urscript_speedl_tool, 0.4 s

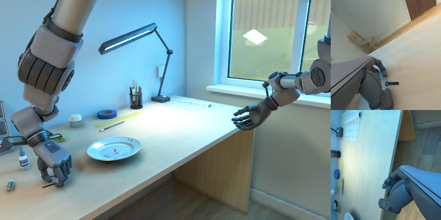R 298 332 978, -98 17 -13, 7 84 55, 27, tips 15 26 124, 22 68 126, 5 68 125, -13 68 122, -33 69 110. L -354 432 651, 0 100 0, -90 0 43, 18, tips 15 -22 108, 23 -67 109, 5 -43 73, -11 -40 65, -27 -38 59. Base. Camera 430, -1 29 96, 100 2 0

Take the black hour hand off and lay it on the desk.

speedl(in_tool([0.000, 0.000, 0.000, 0.00, 0.00, 0.00]), a=5) # right
rq_move(183) # right
set_thumb([0.000, 0.000, 0.000]) # right
set_index([0.000, 0.000, 0.000]) # right
set_middle([0.000, 0.000, 0.000]) # right
set_ring([0.000, 0.000, 0.000]) # right
set_little([0.000, 0.000, 0.000]) # right
speedl(in_tool([-0.003, 0.000, -0.033, 0.00, 0.00, -0.07]), a=5) # left
rq_move(228) # left
set_thumb([0.003, -0.013, -0.003]) # left
set_index([0.001, 0.010, -0.003]) # left
set_middle([0.000, 0.000, -0.006]) # left
set_ring([0.000, 0.000, -0.008]) # left
set_little([0.001, 0.000, -0.003]) # left
set_base([0.000, 0.000, 0.000])
